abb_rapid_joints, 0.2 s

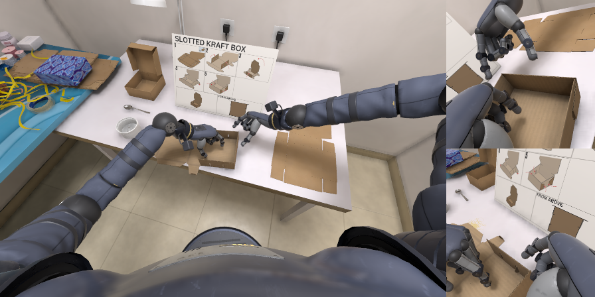R joints 94 45 -133 102 62 1 84, 512 -99 805, -23 66 -72, 97 21 -11, 55, tips 15 -1 125, 15 95 126, 7 44 74, -10 40 66, -22 39 59. L joints 30 24 -45 96 61 -64 -15, 476 5 761, -15 -19 -97, -50 86 -9, 40, tips 15 -10 124, 15 -87 126, 7 -44 73, -10 -41 65, -21 -39 59. Torso joints 648. Base. Head -5 58. Camera 119 -5 1344, 52 -4 -85, -8 -100 0
T_ROB_R: MoveAbsJ [93.7,45.0,-133.4,101.6,62.2,0.5,84.3], vmax, fine, tool0;
T_ROB_R: g_MoveTo 55.4;
T_ROB_R: Set_thumb [15.0,-1.1,124.7];
T_ROB_R: Set_index [14.6,94.9,125.5];
T_ROB_R: Set_middle [6.6,43.8,73.9];
T_ROB_R: Set_ring [-9.9,40.5,65.7];
T_ROB_R: Set_little [-21.6,39.3,59.5];
T_ROB_L: MoveAbsJ [30.3,23.6,-44.6,96.4,61.1,-63.9,-14.8], vmax, fine, tool0;
T_ROB_L: g_MoveTo 40.5;
T_ROB_L: Set_thumb [15.0,-10.0,124.4];
T_ROB_L: Set_index [15.2,-87.4,126.0];
T_ROB_L: Set_middle [6.5,-43.5,73.2];
T_ROB_L: Set_ring [-9.5,-40.6,65.1];
T_ROB_L: Set_little [-21.1,-38.9,59.0];
Set_torso [647.9];
Set_base [0.0,0.0,0.0];
Set_head [-4.6,58.3];

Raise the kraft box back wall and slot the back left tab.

T_ROB_R: MoveAbsJ [95.3,44.0,-131.8,104.2,60.3,-4.7,82.3], vmax, fine, tool0;
T_ROB_R: Set_thumb [14.6,-0.6,124.7];
T_ROB_R: Set_index [14.7,95.2,125.5];
T_ROB_R: Set_middle [6.6,43.8,73.6];
T_ROB_R: Set_ring [-10.0,40.5,65.3];
T_ROB_R: Set_little [-21.3,39.4,59.1];
T_ROB_L: MoveAbsJ [21.9,32.3,-37.9,104.4,65.6,-56.2,-17.2], vmax, fine, tool0;
T_ROB_L: g_MoveTo 47.7;
T_ROB_L: Set_thumb [14.9,-4.0,124.4];
T_ROB_L: Set_index [14.7,-90.2,125.8];
T_ROB_L: Set_middle [6.5,-43.5,74.2];
T_ROB_L: Set_ring [-10.5,-40.6,66.1];
T_ROB_L: Set_little [-21.0,-38.9,60.5];
Set_head [-4.5,58.3];
